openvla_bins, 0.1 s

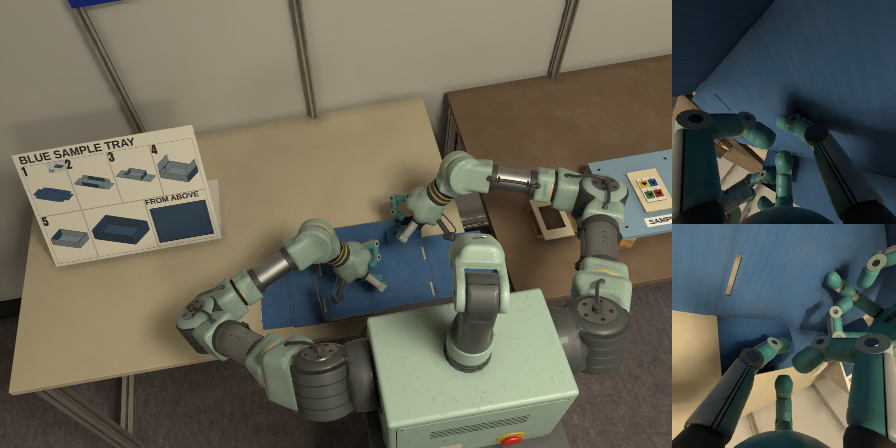R 148 16 1506, -50 53 68, -85 -19 -48, 9, tips 0 0 147, 16 9 108, -17 9 108. L 98 124 1492, 60 37 70, -79 42 45, 10, tips 0 -2 146, 16 -9 108, -17 -9 108. Base. Camera 1335, -8 -54 -84

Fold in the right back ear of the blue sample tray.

141 134 118 128 128 128 18 128 127 128 128 128 128 128 128 128 128 128 128 128 128 128 42 128 129 128 128 128 128 128 128 128 128 128 128
